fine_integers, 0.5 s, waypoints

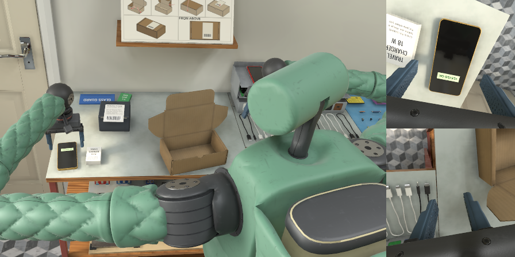R 610 -230 154, 14 20 -97, 0 98 20, 40. L 732 435 59, 0 0 -100, 14 99 0, 96. Base. Camera -481 509 1062, 72 -33 -61, -36 -93 8
61004,-22963,15390,194,29855,3093,4038,73245,43489,5918,2205,31323,-55,9647,0,0,0

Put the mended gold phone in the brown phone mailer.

61004,-22963,15390,197,29850,3109,4037,73504,43603,5918,2192,31289,28,9647,32,5,3
